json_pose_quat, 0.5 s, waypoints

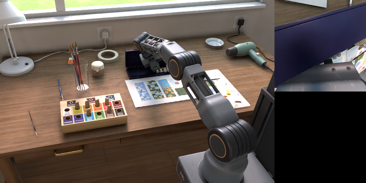R 91 -648 25, -43 -16 -89, -90 9 42, 17. Base. Camera 525 496 794, -23 -76 -61, -96 27 3
{"arm": {"position": [0.091, -0.648, 0.025], "rotation": [0.216, 0.668, -0.707, -0.091], "gripper": 0.017}, "base": [0.000, 0.000, 0.000]}

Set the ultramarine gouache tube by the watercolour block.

{"arm": {"position": [0.109, -0.648, 0.026], "gripper": 0.027}}
